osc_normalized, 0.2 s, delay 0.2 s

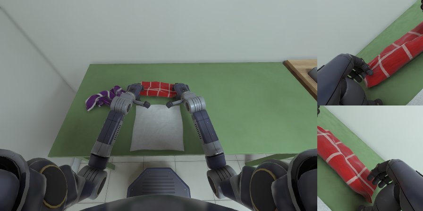R 571 -104 829, 36 7 -93, 91 19 37, 52, tips 15 12 124, 21 81 125, 4 79 125, -13 79 122, -28 82 110. L 569 110 829, 36 -7 -93, -91 17 -37, 52, tips 15 -13 124, 21 -80 125, 4 -79 125, -12 -79 122, -28 -82 110. Base. Head 0 56. Camera 104 0 1410, 56 0 -83, 0 -100 0

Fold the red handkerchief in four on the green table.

[-0.016, -0.002, 0.056, -0.013, 0.054, -0.001, -0.08, 0.000, 0.000, 0.000, 0.000, 0.000, 0.000, 0.000, 0.000, 0.000, 0.000, 0.000, 0.000, 0.000, 0.000, 0.000, -0.016, 0.008, 0.054, 0.011, 0.055, 0.001, -0.10, 0.000, 0.000, 0.000, 0.000, 0.000, 0.000, 0.000, 0.000, 0.000, 0.000, 0.000, 0.000, 0.000, 0.000, 0.000, 0.000, 0.000, 0.000, 0.000, 0.000]
